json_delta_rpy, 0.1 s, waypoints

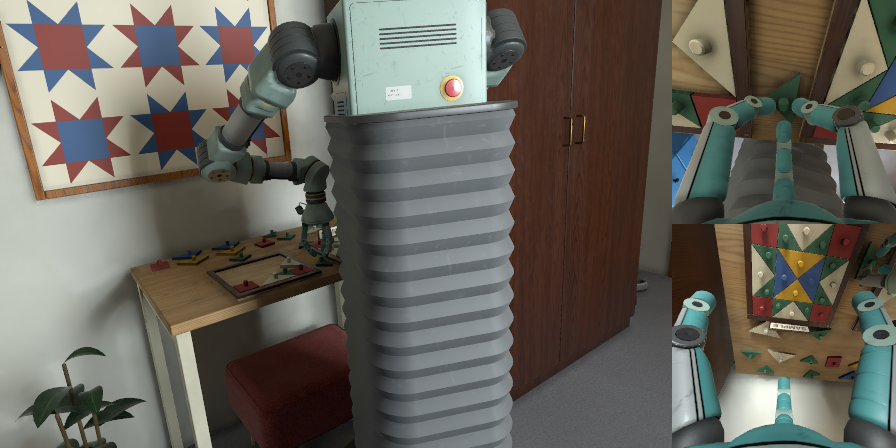R 521 26 234, 0 0 -100, 0 100 0, 142, tips 0 -82 147, 71 41 147, -71 41 147. L 371 167 44, 0 1 -100, 86 -51 -1, 22, tips 0 19 146, 16 -9 146, -16 -9 146. Base. Camera -905 319 462, 95 -15 -26, -18 -98 -9

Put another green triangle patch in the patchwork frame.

{"right": {"position": {"x": 0.1, "y": -0.1, "z": 0.2}, "rotation": {"roll": 0.0, "pitch": -0.1, "yaw": 0.0}}, "left": {"position": {"x": -0.1, "y": 0.1, "z": -13.3}, "rotation": {"roll": 0.0, "pitch": -0.1, "yaw": 0.0}, "grip": 0.10, "thumb": {"thumb_x": 0.0, "thumb_y": -3.9, "thumb_z": 0.0}, "index": {"index_x": -3.4, "index_y": 2.0, "index_z": 0.0}, "middle": {"middle_x": 3.4, "middle_y": 2.0, "middle_z": 0.0}}}
